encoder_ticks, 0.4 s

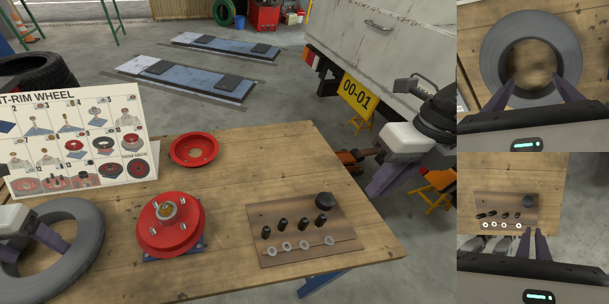R joints 116 85 -108 127 -84 95 -131, 329 -360 1002, 0 0 -100, -12 -99 0, 12. L joints 99 78 -118 113 85 -72 35, 375 393 868, -1 0 -100, 0 -100 0, 98. Torso joints 394. Base. Camera 149 -13 1364, 68 -11 -72, -16 -99 0
3368,3011,816,3498,1097,3123,563,12,3178,2933,703,3328,3012,1228,2447,98,394,0,0,2048

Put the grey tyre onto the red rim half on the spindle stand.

3368,3009,815,3497,1098,3123,563,12,3162,2928,699,3321,3003,1249,2449,123,394,0,0,2048
